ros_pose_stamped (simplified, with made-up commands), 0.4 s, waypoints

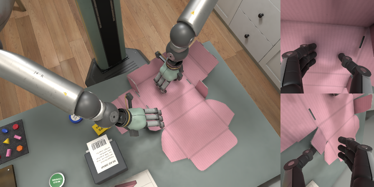R 606 -189 68, 26 57 -78, 34 70 63, 55, tips 0 -37 145, 23 36 147, 0 35 147, -23 35 146. L 491 -5 20, 0 0 -100, 2 100 0, 55, tips 0 38 144, 23 -35 146, 0 -35 146, -23 -38 146. Base. Camera 769 -356 835, -34 24 -91, 58 81 0
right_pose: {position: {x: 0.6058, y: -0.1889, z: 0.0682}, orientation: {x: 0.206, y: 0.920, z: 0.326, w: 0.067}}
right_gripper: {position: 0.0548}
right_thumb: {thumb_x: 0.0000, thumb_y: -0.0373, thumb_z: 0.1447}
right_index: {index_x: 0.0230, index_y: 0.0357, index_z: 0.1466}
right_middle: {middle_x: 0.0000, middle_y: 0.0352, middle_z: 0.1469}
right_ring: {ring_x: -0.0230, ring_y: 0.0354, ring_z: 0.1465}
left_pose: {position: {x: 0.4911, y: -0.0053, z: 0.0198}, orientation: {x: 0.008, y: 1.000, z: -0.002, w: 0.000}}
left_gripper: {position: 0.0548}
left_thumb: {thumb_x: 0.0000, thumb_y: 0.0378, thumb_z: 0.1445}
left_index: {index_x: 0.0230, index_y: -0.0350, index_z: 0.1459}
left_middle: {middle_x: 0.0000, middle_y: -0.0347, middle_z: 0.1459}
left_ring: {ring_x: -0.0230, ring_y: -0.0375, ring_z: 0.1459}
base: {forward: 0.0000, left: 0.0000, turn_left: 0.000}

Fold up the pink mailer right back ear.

right_pose: {position: {x: 0.6036, y: -0.1526, z: 0.0906}, orientation: {x: 0.118, y: 0.928, z: 0.352, w: 0.024}}
right_gripper: {position: 0.0540}
right_thumb: {thumb_x: 0.0000, thumb_y: -0.0367, thumb_z: 0.1446}
right_index: {index_x: 0.0230, index_y: 0.0358, index_z: 0.1465}
right_middle: {middle_x: 0.0000, middle_y: 0.0350, middle_z: 0.1466}
right_ring: {ring_x: -0.0230, ring_y: 0.0356, ring_z: 0.1465}
left_pose: {position: {x: 0.4902, y: -0.0036, z: 0.0088}, orientation: {x: 0.007, y: 1.000, z: -0.003, w: -0.002}}
left_gripper: {position: 0.0392}
left_thumb: {thumb_x: 0.0000, thumb_y: 0.0298, thumb_z: 0.1435}
left_index: {index_x: 0.0230, index_y: -0.0323, index_z: 0.1462}
left_middle: {middle_x: 0.0000, middle_y: -0.0320, middle_z: 0.1461}
left_ring: {ring_x: -0.0230, ring_y: -0.0348, ring_z: 0.1462}
base: {forward: 0.0001, left: 0.0004, turn_left: 0.000}
